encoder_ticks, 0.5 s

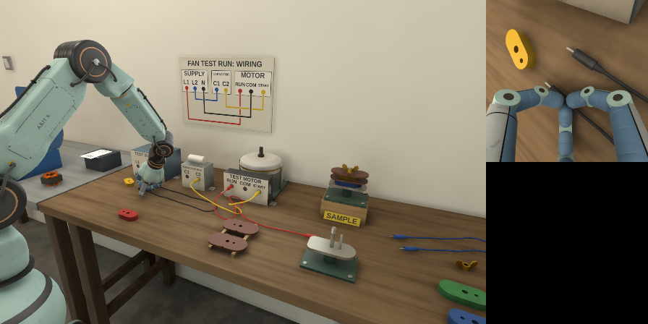R joints 7 28 107 50 47 49, 463 72 5, 6 54 -84, -7 -84 -54, 7, tips 0 -14 131, 8 3 132, -11 4 132. Torso joints 149. Base. Camera -275 -717 489, 85 41 -34, 44 -90 1
2133,2361,3268,2618,2581,2600,7,0,-14,131,8,3,132,-11,4,132,149,0,0,2048

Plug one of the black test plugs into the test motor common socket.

2188,2284,3274,2594,2634,2663,0,0,-8,129,-2,-1,125,0,0,126,149,0,0,2048
